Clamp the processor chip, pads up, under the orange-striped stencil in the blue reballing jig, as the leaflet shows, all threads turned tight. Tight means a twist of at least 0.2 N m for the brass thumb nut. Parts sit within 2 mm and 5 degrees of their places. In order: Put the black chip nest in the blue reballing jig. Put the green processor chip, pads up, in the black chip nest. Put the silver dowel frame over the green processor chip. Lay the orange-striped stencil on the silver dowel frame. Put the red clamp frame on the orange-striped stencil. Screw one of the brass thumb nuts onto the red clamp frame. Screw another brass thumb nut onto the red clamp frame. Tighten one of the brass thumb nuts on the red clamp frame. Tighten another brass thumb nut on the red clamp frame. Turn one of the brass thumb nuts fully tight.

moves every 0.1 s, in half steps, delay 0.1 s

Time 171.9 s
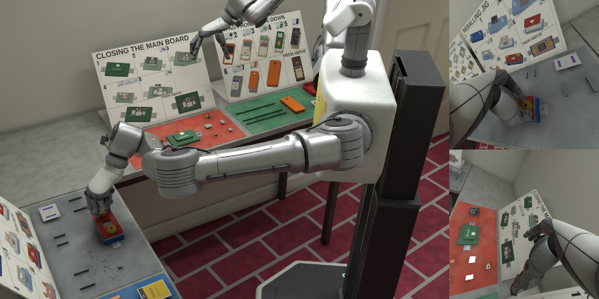C535 R491715696500600500400500509104t509490633i525612635m507613635r489613631e594621698 L416763541501600500558500582009t516467634i516432635m507453572r489456564e478688490

Lt503472489m500499497
Lt503472489r500499499
Lt503472489r500499499
Lt503472489i500529487m500499499
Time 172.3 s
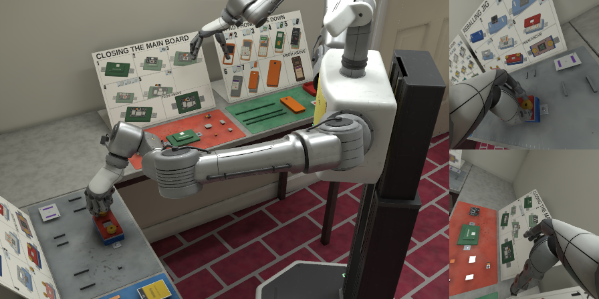C535 R491715696500600500400500509104t509490633i525612635m507613635r489613631e594621698 L416763541501600500558500582009t516467634i522432636m507452568r489455561e478688490

Lt503472489
L501498498502510501500t503475491i500526489
L503498499502526501500t503483495i499518494r500499500
L503498497500538500500t503489497i499513496e507488470
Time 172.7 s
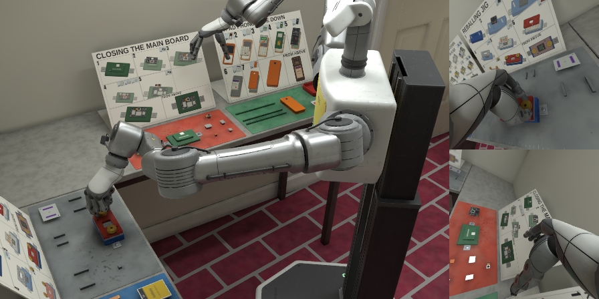C535 R491715696500600500400500509104t509490633i525612635m507613635r489613631e594621698 L415763542500600500560500580009t516467634i519432635m507451568r489454560e478688490

L503498497500544500500t503487496i501515495
L503498499500544500500t503484495i503518494
L501498498502544501500t504481494i504521493
L501498498502544501500t504478492i504524491
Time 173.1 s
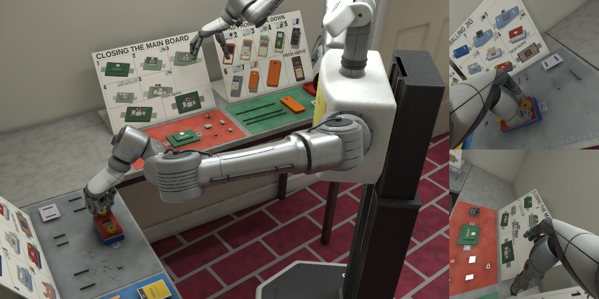C535 R491715696500600500400500509104t509490633i525612635m507613635r489613631e594621697 L416763542500600499582500557010t516467634i516431635m507451567r489453560e480685481

L503498497502544501500t503485496i502516495e512492464
L502498496502544501500t503489497i502513496
L503498499500544500500t502487496i502515495
L502498496500544500500t503484495i503518494
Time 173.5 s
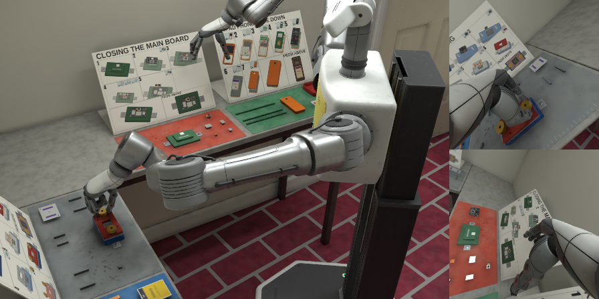C535 R491715696500600500400500509104t509490633i525612635m507613635r489613631e594621697 L416763542500600499596500528010t516467634i516431635m507451567r489453560e483684474

L502498496503544499500t503481494i503521493e514490469
L501498498503544499500t503478492i504524491
L501498498502544501500t504475491i505526490
L503498499502534501500t504472489i505529488
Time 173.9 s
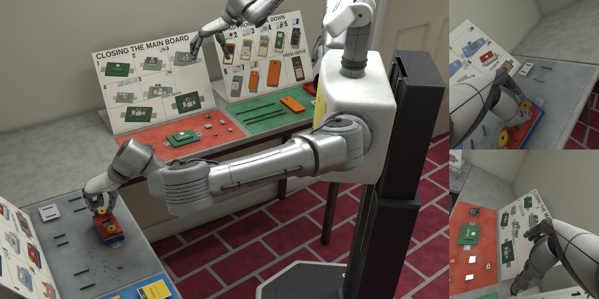C535 R491715696500600500400500509104t509490633i525612635m507613635r489613631e594621697 L416763542500600499600500501009t516467634i516432635m507451567r489453560e485682469

L502496496502518501500t504472489
Lt504472489i502529487
L502498501t504472489
hold
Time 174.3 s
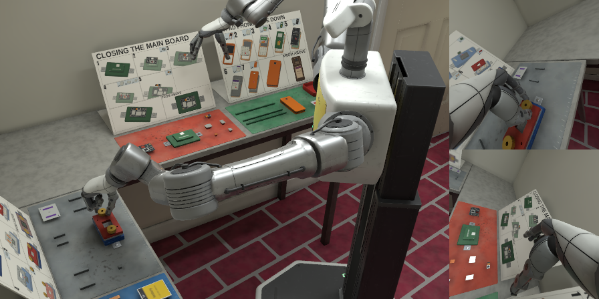C535 R491715695500600500400500509104t509490633i525612635m507613635r489613631e594621697 L416763541500600500599500486009t516467634i520432636m507451567r489453560e486682466

Lt505475491i502525490
Lt503484495i500516494
Lt501494499i499506499
Lt500501500i499500500
Li501500500
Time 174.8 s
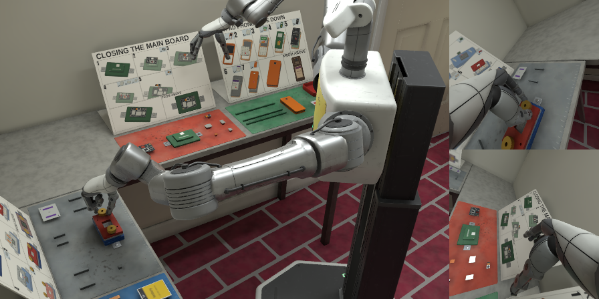C535 R491715696500600500400500509104t509490633i525612635m507613635r489613631e594621697 L416763542500600500599500486011t515468634i518431636m507451567r489453560e486682466

Li501500500
Lt500500499i501500500
Lt500502500i501498500
Lt499505500i500495499m500501504r500502503
Li498495499m500502507r500503507
Li498497500m500502508r500503507
Lt500501500m500501508r500501506
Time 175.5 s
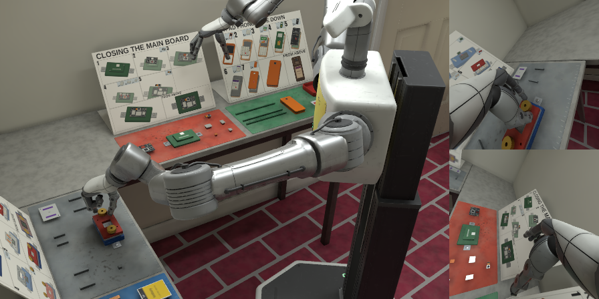C535 R491715696500600500400500509104t509490633i525612635m507613635r489613631e594621697 L416763542500600500599500486018t515473634i518426635m507452571r489455563e486682466

Li499500500r500500505
hold
Lm500499502r500500502
hold
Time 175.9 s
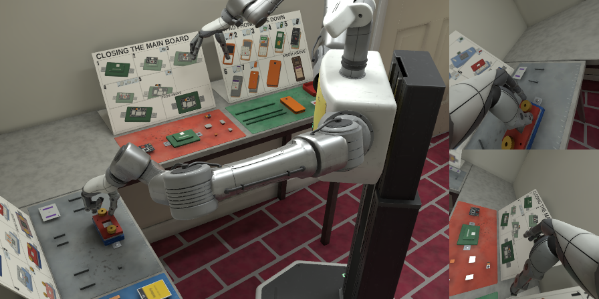C535 R491715696500600500400500509104t509490633i525612635m507613635r489613631e594621697 L416763542500600500599500486019t515474634i517425635m507453579r489456571e486682466

L501498498500494500500t500499500i500501500m500500501
L501498498500454500500t500495499i500505499m500500499r500500499e483504532
L503498499500412500500t500499500i500501500m499500500r500501500
L502498501500388500500t500501500i500499500
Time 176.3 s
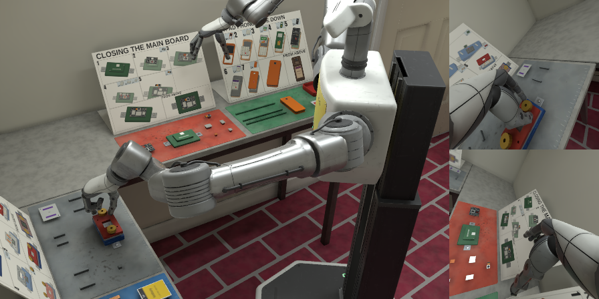C535 R491715695500600500400500509104t509490633i525612635m507613635r489613631e594621697 L415763541500600500600500506015t515472633i517427635m507453579r489456571e485682468

L503500499498382499500m500500501r500500501e462526601
L503498499498382499500
L503496499498382499500e473524611
L504498500496382498500
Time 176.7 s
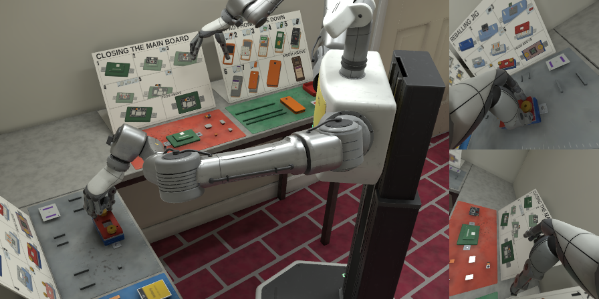C535 R491715696500600500400500509104t509490633i525612635m507613635r489613631e594621697 L415763541500600502563499578018t515474634i517425635m507453580r489457571e479687485

L504498500496388498500
L506502501496428498500
L505500498498470499500
hold
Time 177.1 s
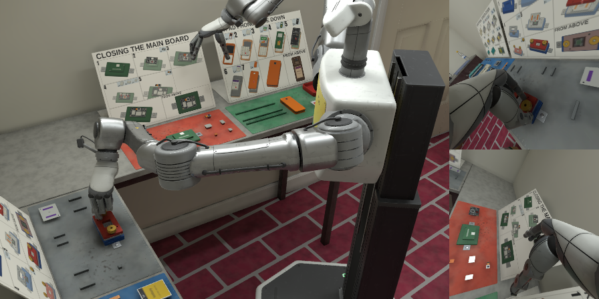C535 R491715696500600500400500509104t509490633i525612635m507613635r489613631e594621698 L416764542500600500505500600019t515474634i517425635m507453580r489456572e477693503

hold
Lt500496500i499504500
hold
hold
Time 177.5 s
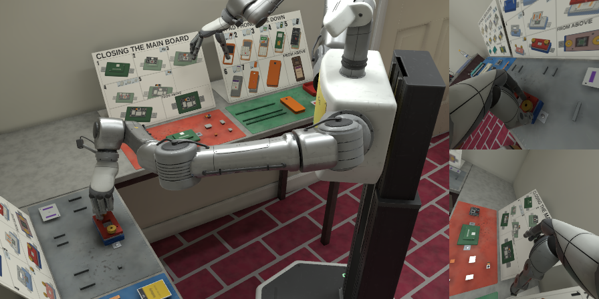C535 R491715696500600500400500509104t509490633i525612635m507613635r489613631e594621698 L416763542500600500504500600015t515471634i516427635m507453580r489456572e477693504

Lt500497500i500504500
Li500504500
Lt500498500i500505500
Lt500497500i501505499
Lt501486496i503515495m500500497r500500497
Lt502476492i504524491
Lt502474491i504525490m500500496r500500497
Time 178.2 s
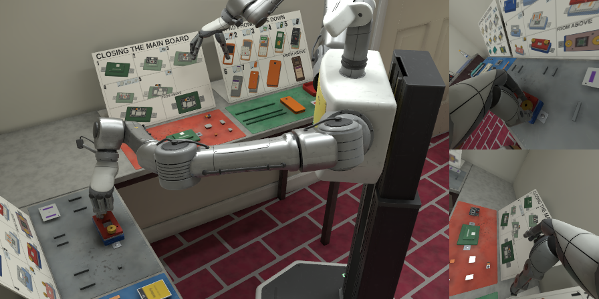C535 R491715696500600500400500509104t509490633i525612635m507613635r489613631e594621698 L416763541500600500504500600009t516468634i517432635m507453578r489456569e477693504

Lt503473490i505527489m500500497r500500497
Lt503472489i505528488m500500497r500500497
Lt503471489i501529488m500500497r500500497
Lt504471488i493525488m500500497r500499497
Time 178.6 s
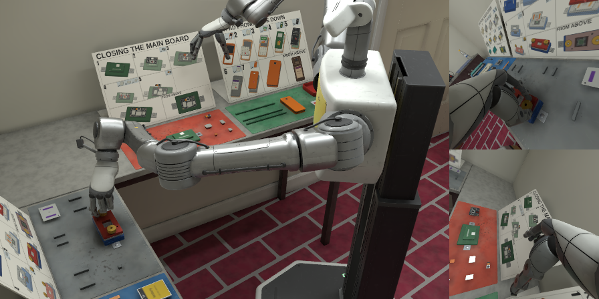C535 R491715696500600500400500509104t509490633i525612635m507613635r489613631e594621698 L415763542500600500504500600007t516467633i524434635m507453574r489456566e477693504

L505498498500504500500t504471489m500500497r500499497
L509498500500520500500t504471488i504527488m500500497r500499497
L512498499500538500500t505471488m500500497r500499497e498488475
L510498498501548498500
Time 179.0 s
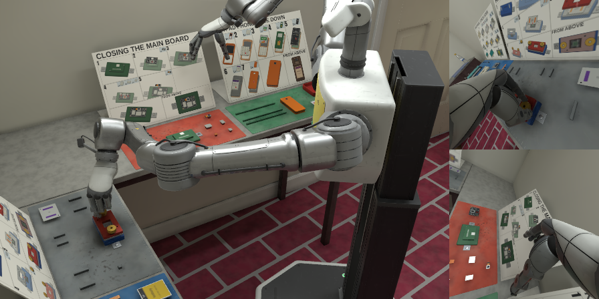C535 R491715696500600500400500509104t509490633i525612635m507613635r489613631e594621697 L415763542500600500513500599007t516467634i519433635m507453571r489455562e476692503

L506498496501550498500t505472489m500499498r500499498
L506498496501550498500
L506498496500550500500
L506498496500552500500
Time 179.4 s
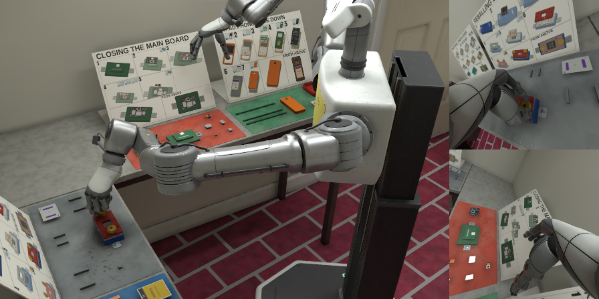C535 R491715696500600500400500509104t509490633i525612635m507613635r489613631e594621697 L415763542500600500550500587007t516466633i523433635m507452568r489454560e477689493

L507498494500552500500t506472489i499528487m500499499r500499500e508484458
L507498494501552498500
L509498491501550498500
L508498488500550500500t507474489
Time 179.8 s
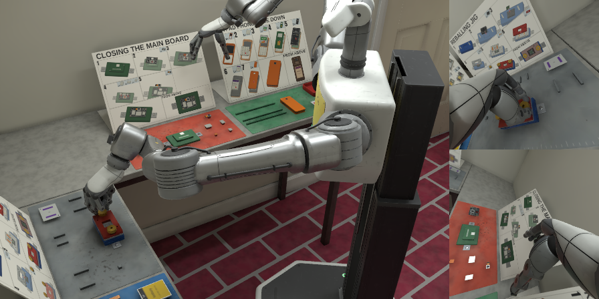C535 R491715696500600500400500509104t509490633i525612635m507613635r489613631e594621697 L415763543500600500578500563005t516464633i521434635m507451568r489453560e479686485

L508498488500550500500t502475490
L503498497500494500500t503475490
L503496493t502477490i500523489
L504498491t502478491
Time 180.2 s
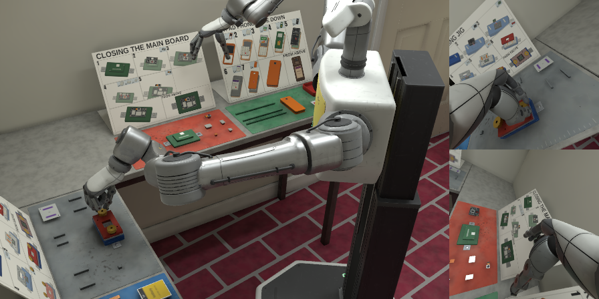C535 R491715696500600500400500509104t509490633i525612635m507613635r489613631e594621697 L415763545500600500582500557000t517458632i521442633m507451567r489453560e480686482

Lt502479491i501516492
Lt502479491
Lt501479491i501517492
L504496495500500500500t502479491
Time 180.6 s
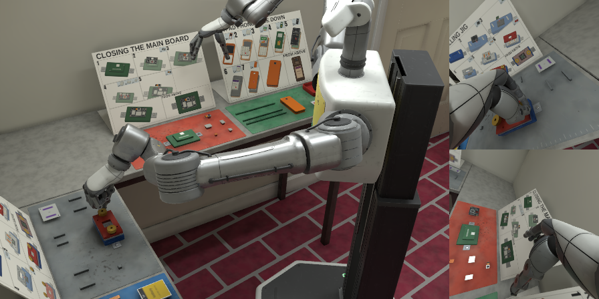C535 R491715696500600500400500509104t509490633i525612635m507613635r489613631e594621697 L414763545499600500582500558000t518457631i519447631m507451567r489453560e479687484

Lt502478490
Lt502477490i502517491
L503500495t502477490i502519490
Lt502477490
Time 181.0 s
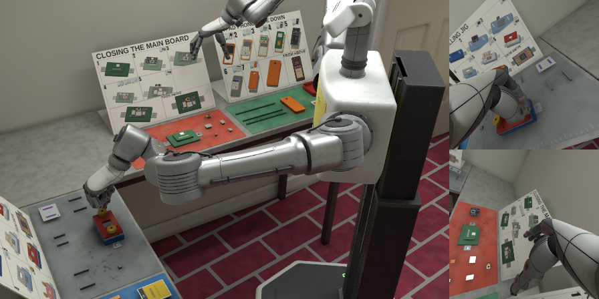C535 R491715695500600500400500509104t509490633i525612635m507613635r489613631e594621697 L414763545499600501582500558000t518457632i520447632m507451567r489453560e480687484

L501498498500500500500t502477490
Li503519490
hold
Lt504478489i503518490
